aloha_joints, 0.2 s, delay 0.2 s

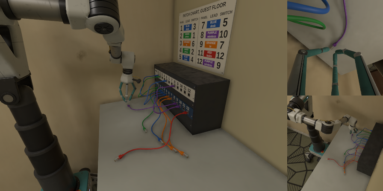R joints 87 2 -119 88 98 -51 -119, 484 167 869, -13 19 -97, -93 -36 5, 15, tips 0 -29 200, 6 3 200, -6 3 200. Torso joints 483. Base. Camera 395 -685 1262, 22 89 -40, 96 -27 -6
[1.518, 0.035, -2.072, 1.531, 1.705, -0.887, -2.083, 0.09, 0.000, -0.029, 0.200, 0.006, 0.003, 0.200, -0.006, 0.003, 0.200, 0.483, 0.000, 0.000, 0.000]

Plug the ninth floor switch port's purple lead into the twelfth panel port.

[1.487, 0.034, -2.098, 1.498, 1.701, -0.864, -2.135, 0.08, 0.000, -0.029, 0.200, 0.006, 0.003, 0.199, -0.005, 0.003, 0.200, 0.482, 0.000, 0.000, 0.000]
